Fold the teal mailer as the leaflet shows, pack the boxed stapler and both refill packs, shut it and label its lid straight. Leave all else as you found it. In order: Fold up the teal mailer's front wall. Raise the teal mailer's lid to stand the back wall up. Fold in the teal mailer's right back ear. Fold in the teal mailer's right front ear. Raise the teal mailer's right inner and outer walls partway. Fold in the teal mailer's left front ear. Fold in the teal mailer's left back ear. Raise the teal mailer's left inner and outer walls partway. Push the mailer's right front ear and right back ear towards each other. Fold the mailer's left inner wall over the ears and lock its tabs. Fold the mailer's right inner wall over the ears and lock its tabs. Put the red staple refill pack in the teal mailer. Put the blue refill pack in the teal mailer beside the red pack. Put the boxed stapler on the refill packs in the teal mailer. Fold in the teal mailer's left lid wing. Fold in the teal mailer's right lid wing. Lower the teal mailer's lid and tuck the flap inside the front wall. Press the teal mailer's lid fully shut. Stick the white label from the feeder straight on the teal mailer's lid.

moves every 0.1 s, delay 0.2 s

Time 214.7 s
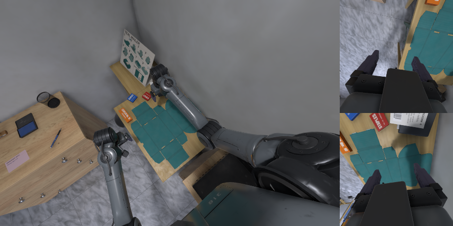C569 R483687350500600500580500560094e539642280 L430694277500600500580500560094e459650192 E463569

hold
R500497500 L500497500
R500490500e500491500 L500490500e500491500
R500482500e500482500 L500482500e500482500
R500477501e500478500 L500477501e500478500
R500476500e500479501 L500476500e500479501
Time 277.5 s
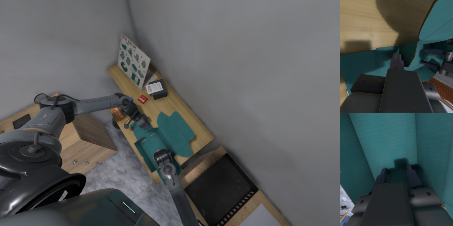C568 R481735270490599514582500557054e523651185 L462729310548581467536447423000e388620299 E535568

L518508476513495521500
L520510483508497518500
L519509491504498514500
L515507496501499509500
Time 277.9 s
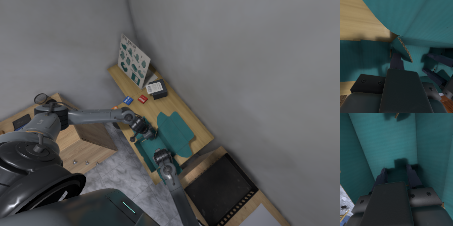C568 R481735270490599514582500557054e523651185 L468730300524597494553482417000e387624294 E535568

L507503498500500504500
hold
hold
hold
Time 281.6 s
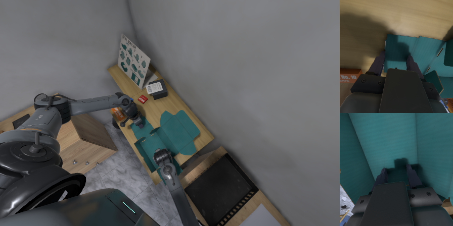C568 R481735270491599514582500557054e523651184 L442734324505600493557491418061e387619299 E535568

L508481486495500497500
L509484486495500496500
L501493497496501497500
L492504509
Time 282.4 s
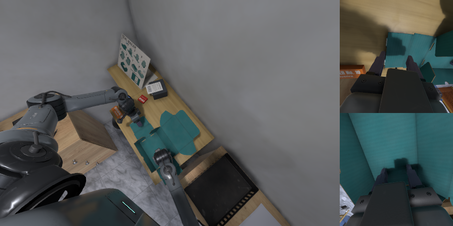C568 R481735270491599514582500557054e523651184 L441729325509599486556484419060e385615301 E535568

L503506495499500499500
L503499494499500499500
L503490494498500498500
L505483492496500497500
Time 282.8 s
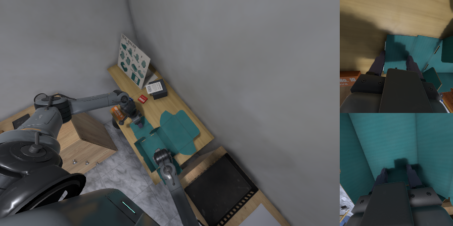C568 R481735270490599514582500557054e523651185 L441734324510599486556483419061e388619300 E535568

L508477488494500496500
L509473485493500495500
L507482488
L502494495497501499500
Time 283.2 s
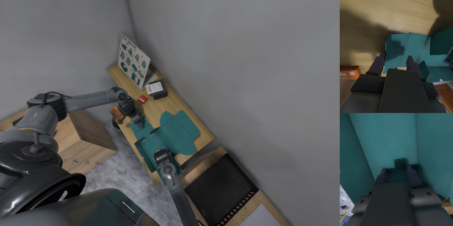C568 R481735270491599514582500557054e523651184 L444725321514597481556476420061e385616300 E535568

hold
L501500499499500499460
L500500499500500499460
L500500499500500500460
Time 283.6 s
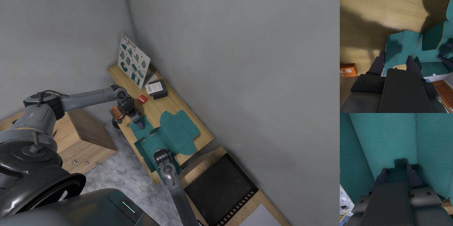C568 R481735270491599514582500557054e523651184 L445722319515596477555473421061e383614301 E535568

hold
hold
hold
hold
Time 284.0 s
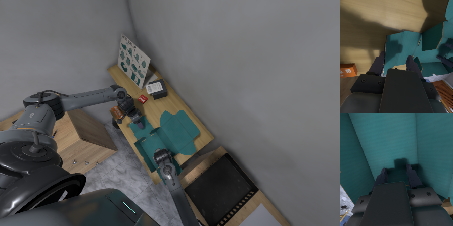C568 R481735270491599514582500557054e523651184 L445722319516596477555473421061e383614301 E535568

L500501499500500500460
L500501499500500500466
hold
hold
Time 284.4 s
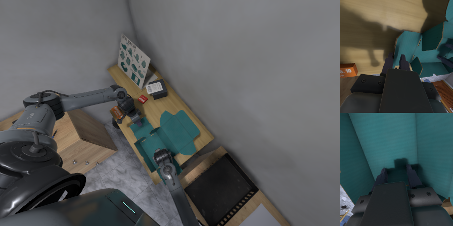C568 R481735270491599514582500557054e523651184 L445722319516596478555473421021e383614301 E535568

hold
hold
hold
hold
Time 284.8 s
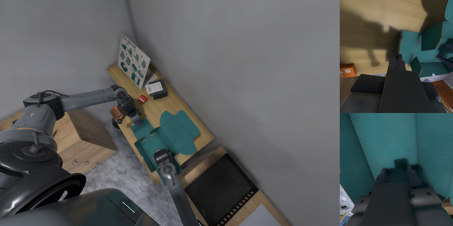C568 R481735270490599514582500557054e523651185 L445722319516596477555472421003e383614301 E535568

L498500501
R500507498
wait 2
L499490499
L501480497503501502500
L506474491506501504500
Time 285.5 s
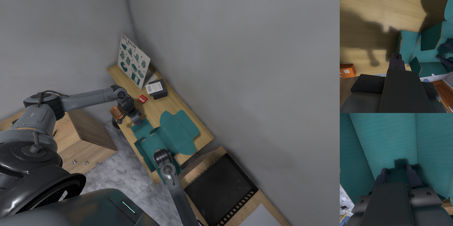C568 R481735270490598514582500557054e523651185 L445722319516596477555472421002e383614301 E535568

L510470485508501506500
L514472479509501506500
L515476476509501507500
L515483477509501506500
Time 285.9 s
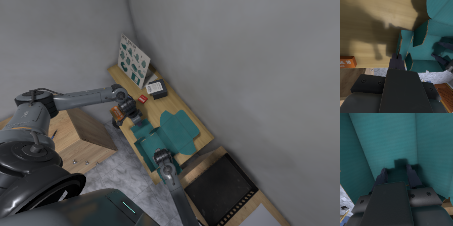C568 R481734270490598514582500557054e523651185 L448712314511598484556481420002e380610301 E535568

L513491480508501506500e515511504
L512495482508501506500e519512506
L510496484507501505500e521511506
L506498490504501503500e514506505
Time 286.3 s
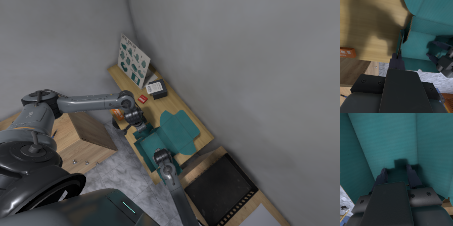C568 R481734270490598514582500557054e523651185 L455705305501600498558498418002e384613302 E535568

Le505501503
hold
hold
hold
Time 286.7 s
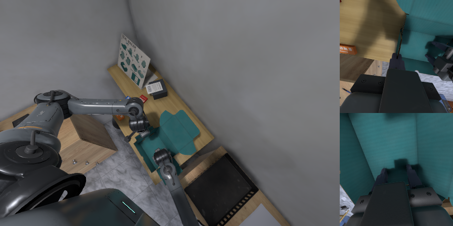C568 R481734270490598514582500557054e523651184 L458704300496600506557507418002e390616304 E535568

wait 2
L492501510493501496500
L484504520486501491500
L480506525484500489500
L482508524483500489500
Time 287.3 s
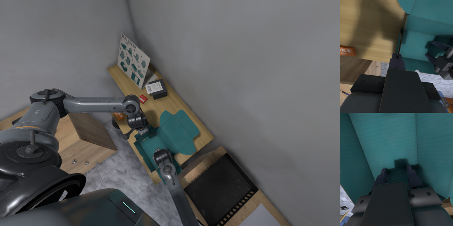C568 R481734270490598514582500557054e523651185 L456705304500600499557499418002e387614304 E535568

L483511524483501489500
L484513523484501490533
L489508515490500494500
hold
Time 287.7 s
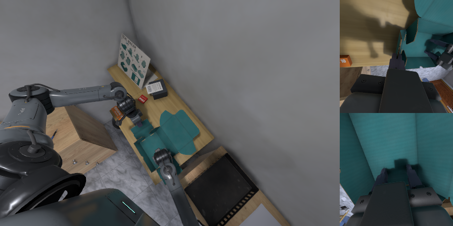C568 R481734270490598515582500557054e523651184 L449709314518595474554469422002e379606303 E535568

hold
hold
hold
hold
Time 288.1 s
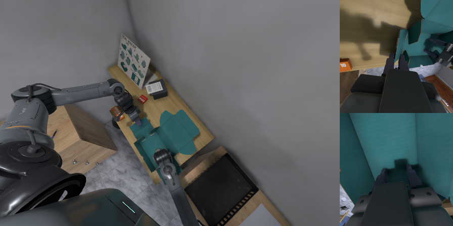C568 R481734270490598514582500557054e523651184 L447710316522593469553462424023e380607303 E535568

hold
L498498501500500500505
L492485510501500499500
L485475522503500498500
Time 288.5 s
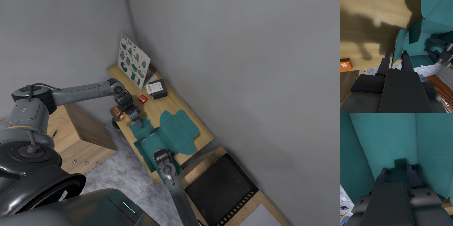C568 R481734270490598514582500557054e523651184 L447710316521593469553463424040e380607304 E535568

L478488532506500495500
L477506534509500492500
L485509521507500494500
L494503508
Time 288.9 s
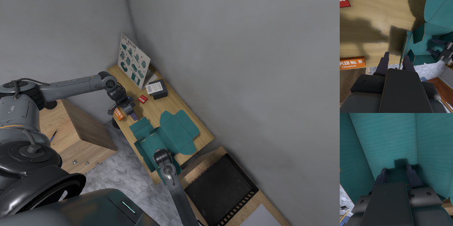C568 R481734270490598514582500557054e523651184 L441704325525593474552464422040e375600304 E535568

L500501501500500499500
hold
L500500499
hold
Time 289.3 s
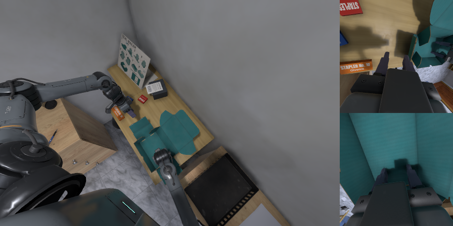C568 R481734270490598514582500557054e523651184 L437706331530593479549466420040e373599303 E535568

hold
hold
L501500499
hold
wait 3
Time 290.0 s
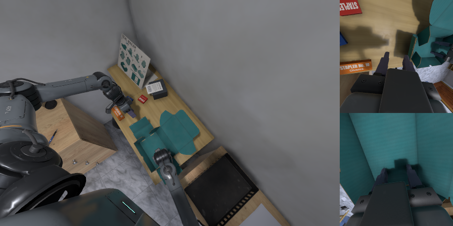C568 R481734270490598514582500557054e523651184 L437706331530593479549466420040e373599303 E535568

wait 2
R503485494
R505462490499500500515
R506450489498500498500
R508452489495500496534
R516465487490500497500
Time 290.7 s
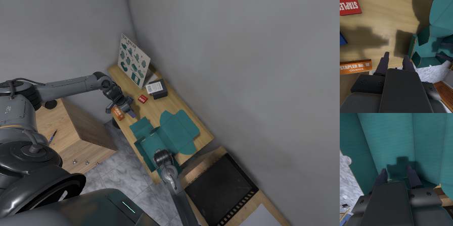C568 R482723267490599513582500557054e524652180 L437706331530593479549466420040e373599303 E535568

R524481485488500498527
R522499488490500499500
R514512493494500499500
R506514497
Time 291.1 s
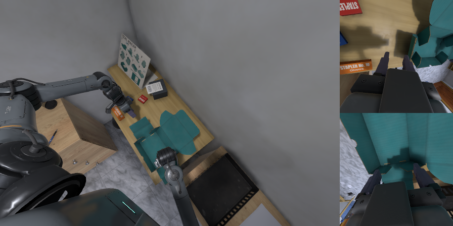C568 R490711262494600500582505557092e524652177 L437706331530593479549466420040e373599303 E535568

R502510500
R501506500
hold
hold
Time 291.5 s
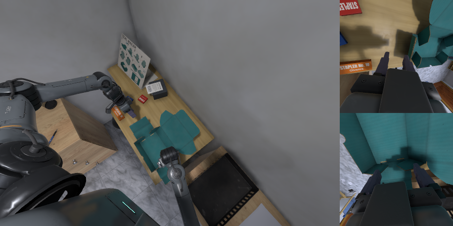C568 R492716261495600497582506557092e523652177 L437706331530593479549466420040e373599303 E535568

R496503496499500501500
R493504494
R491504492
R491505492
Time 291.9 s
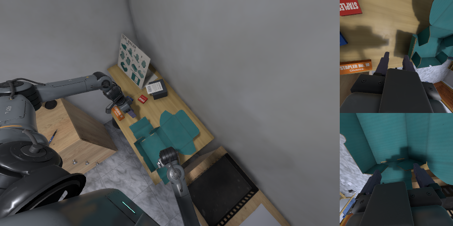C568 R491716260495600497582505556092e524652177 L437706331530593479549466420040e373599303 E535568

R491505492
R492506493499500501486
R492507493
R493507494500500500472
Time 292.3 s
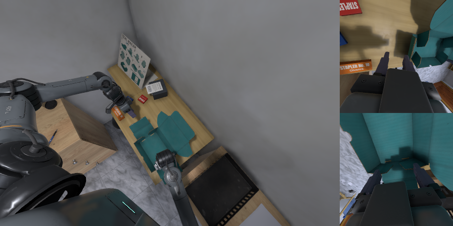C568 R488716258496600497582505557092e524652176 L437706331530593479549466420040e373599303 E535568

R497507497
R501506500499500501467
R502506500
R502504501500500500490
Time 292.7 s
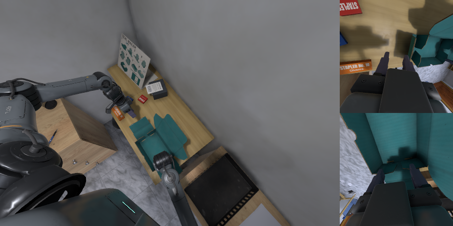C568 R486718256496600497582504556065e525652175 L437706331530593479549466420040e373599302 E535568

R503504501501500499500
R503505502502500498500
R503505502502500497500
R503506501502500497500
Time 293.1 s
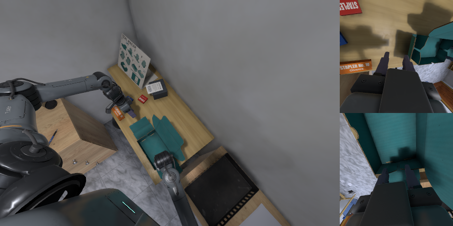C568 R487719257497600498582504556047e525652176 L437706331530593479549466420040e373599303 E535568

hold
hold
hold
L504516495496501497510
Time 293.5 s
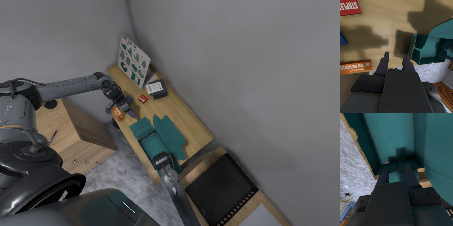C568 R487719257500600500583500556046e528652177 L437706331530593479549466420040e373599303 E535568

L510530488492501494515
L518521476492501495500
L523504468494501496520
L525497465496501497500
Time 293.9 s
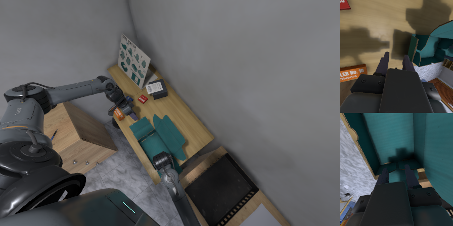C568 R487719257500600500582500557047e528652177 L440714327535589472547457423040e377605302 E535568

L525497463496501497509
L524500465496501497500
L523504468497500498500
L520506472e504508497
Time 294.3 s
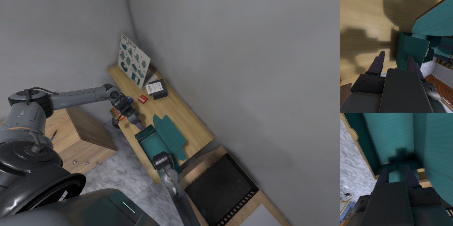C568 R487719257500600500582500557047e528652177 L451713311539585465543450425063e377608300 E535568

L516507476500500500493
L512508479503500501500
L509509481508499502488
L506513489518497503500
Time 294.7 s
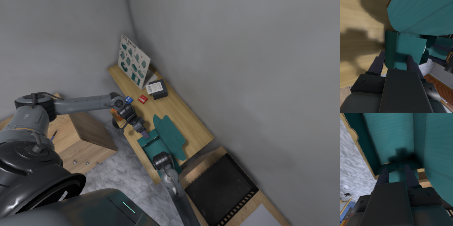C568 R487719257500600500582500557047e528652177 L459716300540584464543448426063e378612298 E535568

L504515497528495504482
L504513504529493501500
L507512504525493497492
L507512507521494495500
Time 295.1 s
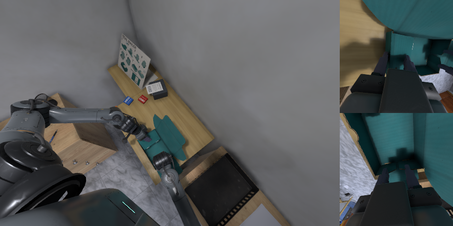C568 R487719258500600501582500557047e528652177 L461721297537593494549475416045e375613293 E535568

L508512506518495494497
L505511508517495494500
L503509508514495495500
L502506506508497497500
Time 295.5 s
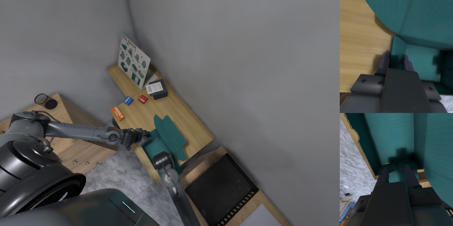C568 R487719258500600501583500556047e528652177 L464725300542587526556498417036e372618284 E535568

L501503504504499499500
hold
hold
L498500503500499500490
